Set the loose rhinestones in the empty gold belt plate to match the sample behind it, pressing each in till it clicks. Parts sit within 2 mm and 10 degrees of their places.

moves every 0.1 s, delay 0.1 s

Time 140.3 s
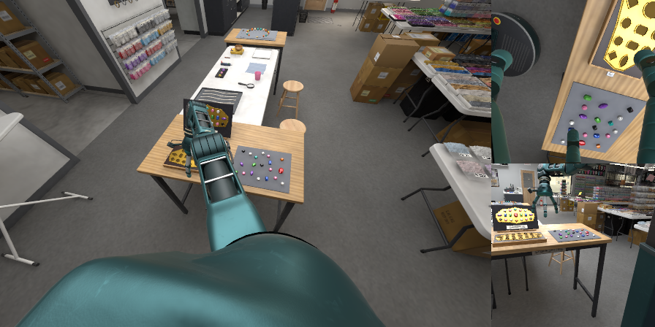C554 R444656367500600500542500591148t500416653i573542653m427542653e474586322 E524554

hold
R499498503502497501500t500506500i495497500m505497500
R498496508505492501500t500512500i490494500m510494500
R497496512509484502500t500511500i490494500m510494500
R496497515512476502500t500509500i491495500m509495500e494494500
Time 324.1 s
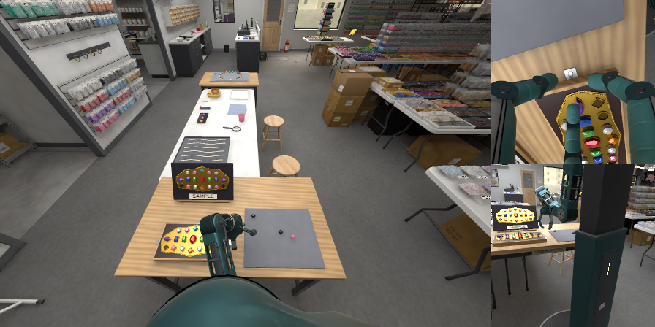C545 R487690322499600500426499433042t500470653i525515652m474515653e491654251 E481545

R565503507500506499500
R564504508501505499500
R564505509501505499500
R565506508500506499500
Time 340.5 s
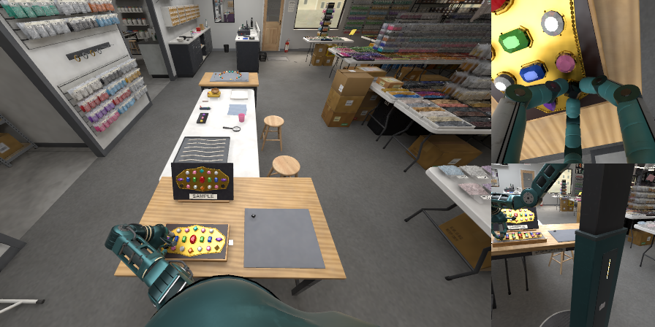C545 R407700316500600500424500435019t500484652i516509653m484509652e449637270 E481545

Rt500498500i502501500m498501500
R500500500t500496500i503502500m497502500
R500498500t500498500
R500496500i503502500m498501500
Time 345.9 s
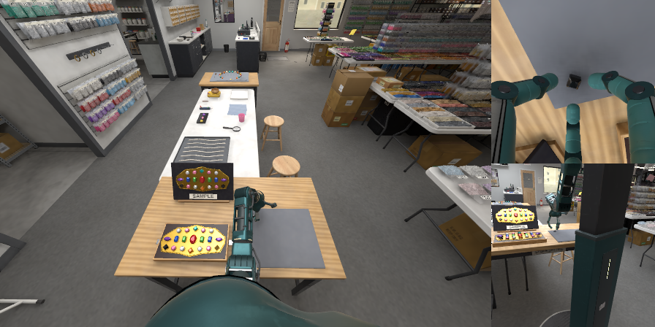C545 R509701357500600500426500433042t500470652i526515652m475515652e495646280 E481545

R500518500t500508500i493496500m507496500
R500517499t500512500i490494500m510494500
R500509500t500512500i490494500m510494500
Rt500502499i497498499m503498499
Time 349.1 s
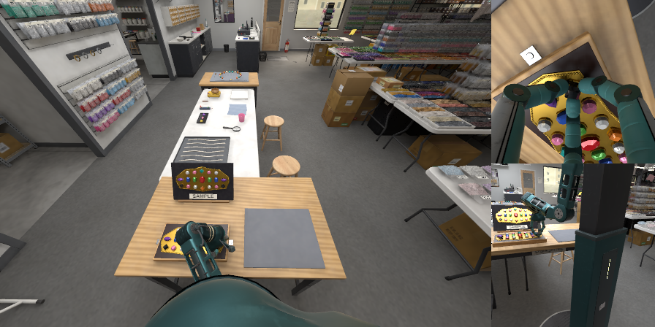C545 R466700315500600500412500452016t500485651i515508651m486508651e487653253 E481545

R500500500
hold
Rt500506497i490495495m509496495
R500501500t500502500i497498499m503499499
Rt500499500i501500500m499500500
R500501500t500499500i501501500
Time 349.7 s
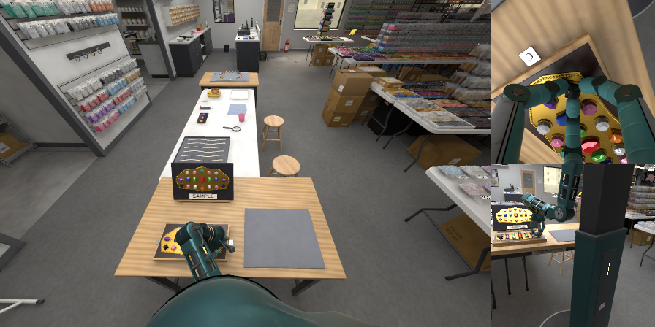C545 R466700315500600500412500452018t500484652i515509652m485509652e487653253 E481545

Rt500498500i501501500m499501500
hold
R500500500
R500498500
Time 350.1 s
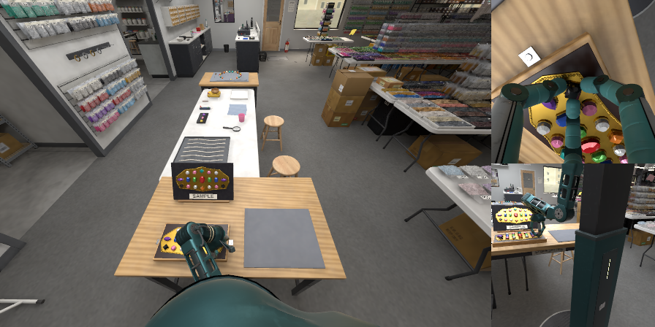C545 R466700315500600500412500452021t500482652i517510652m484509652e487653253 E481545

R500496500
R500489500m499500500
R500484500t500498500i501501500m498501500
R500488500i502501500
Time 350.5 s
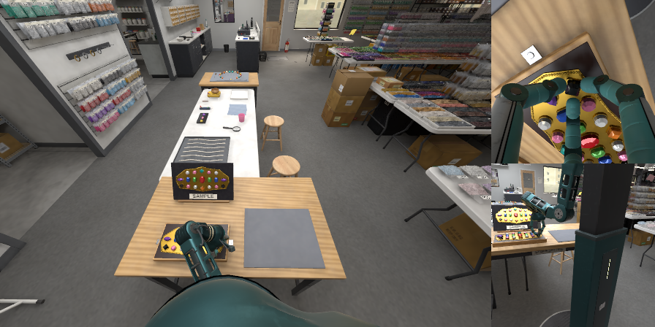C545 R466697315500600500412500452021t500482652i517510652m484509652e487653253 E481545

Rt500497501m498501501
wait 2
Rt500505500i497498500m504498500
R500501501t500505500
Rt500505500m505497500
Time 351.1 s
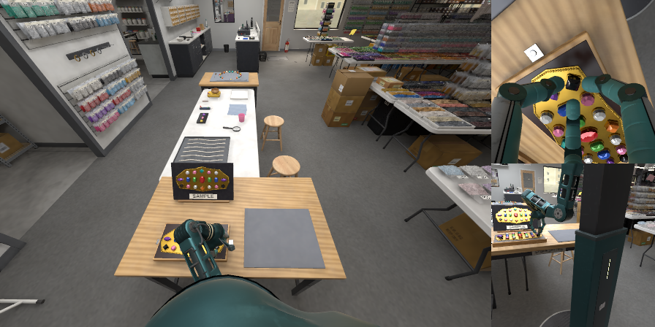C545 R466695315500600500412500452025t500480652i518510652m482510653e486653253 E481545

R499501500t500505500i496498500m505497500
R499502500t500505500m505497500
R500502500t500505500i496498501m505497500
Rt500505500i496498500m505497500
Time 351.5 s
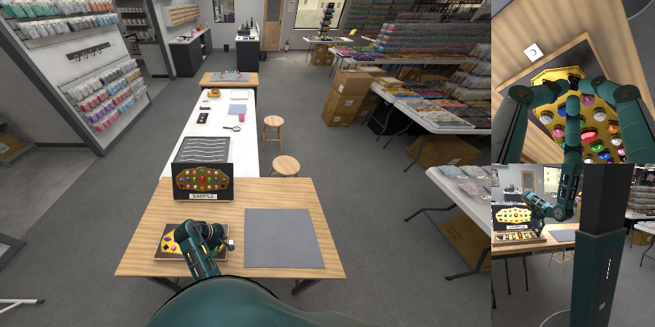C545 R465696315500600500412500452011t500488652i513508652m489506653e486653254 E481545

R500502500t500505500i496498500m505497500
R500505500t500505500i495497500m505497500
R500508499t500504500i496497500
R501510499t500502499i498499499m503498498
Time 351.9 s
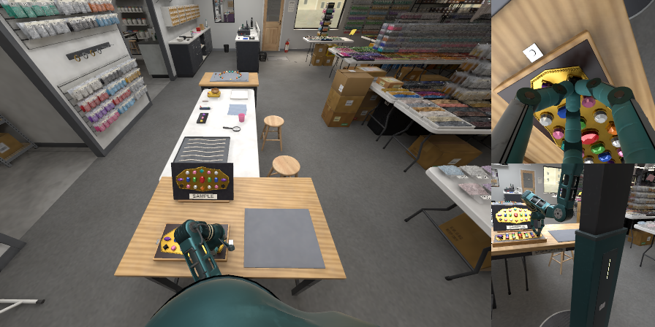C545 R465697315500600500412500452002t500492653i510506653m492504654e486653254 E481545

R501512500t500506496i492496495m509495494
R501513500
R501512500
hold
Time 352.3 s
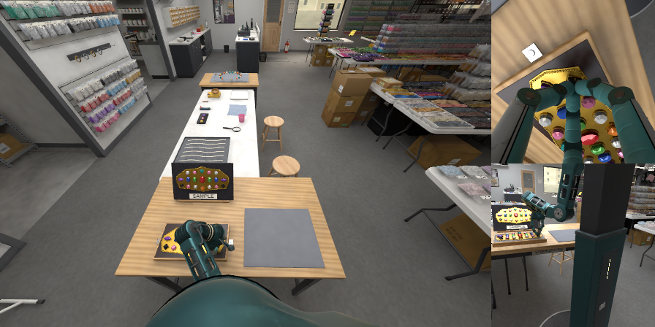C545 R465697316499600501412500452002t500492652i510506652m492505653e486653255 E481545

hold
R501504500t500502498i495497497m506496496
R501496500t500487501i508505500m492505500
R504487502499497499500t500473501i523513501m477513500
R507479505500493500500t500471501i528516502m471517501
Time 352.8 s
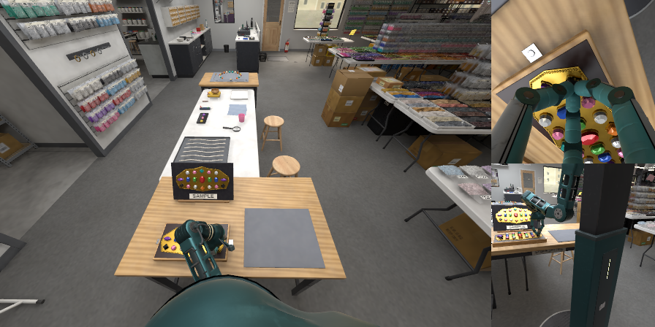C545 R466696315500600500412500452010t500486653i512507651m490506652e486653253 E481545

R513469511500486500500t500477500m477513500
R518462516500480500500t500488499
R522459521500476500500
R523461521500476500500
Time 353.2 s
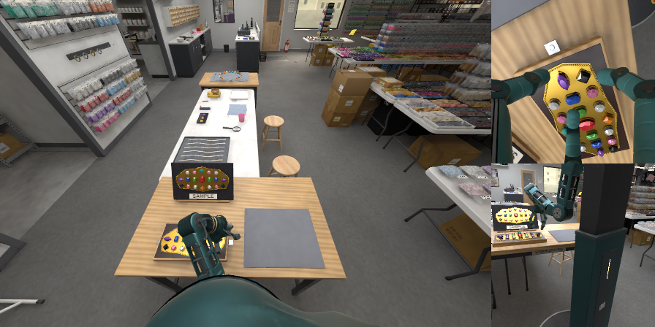C545 R471683321500600500425499433068t500458653i537521653m463521653e486653258 E481545

R519472518501480499500
R514485512501485499500
R507494505
R502498501500498500500
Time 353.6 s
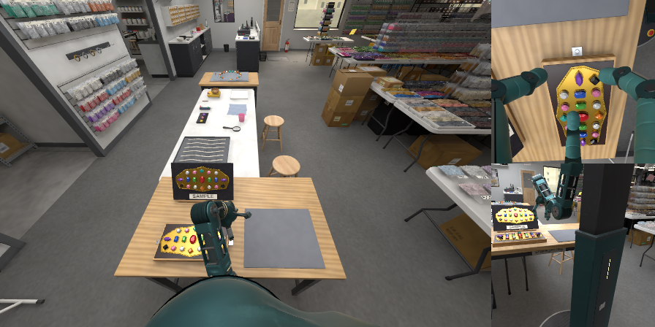C545 R479673327500600500445500416070t500457652i537522653m463522653e487652261 E481545

hold
R500500500500500500500
hold
R500500500
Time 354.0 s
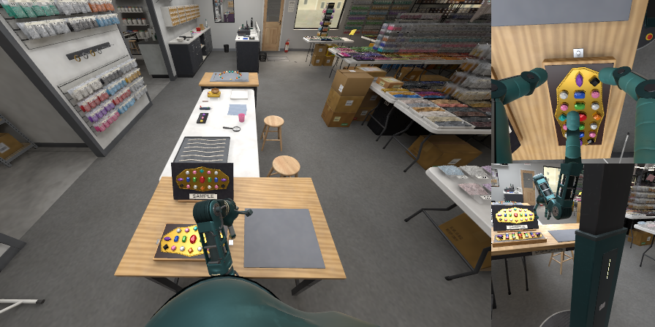C545 R479672327500600500446500416070t500457652i537522653m462522653e487652261 E481545

hold
hold
hold
hold
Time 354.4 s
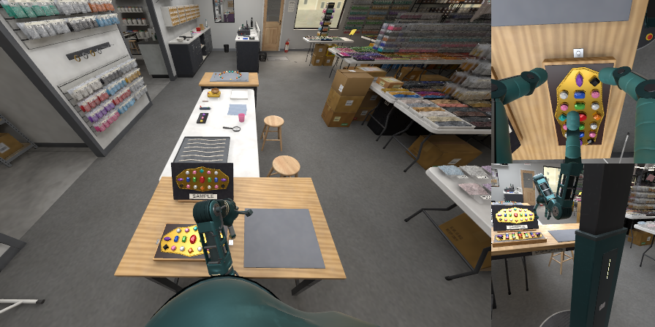C545 R479672327500600500446500416070t500457652i537522653m462522653e487652261 E481545

hold
hold
hold
hold
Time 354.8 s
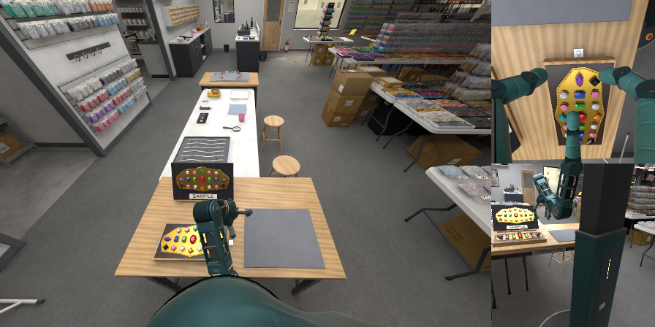C545 R479672327500600500446500416070t500457652i537522653m462522653e487652261 E481545

done
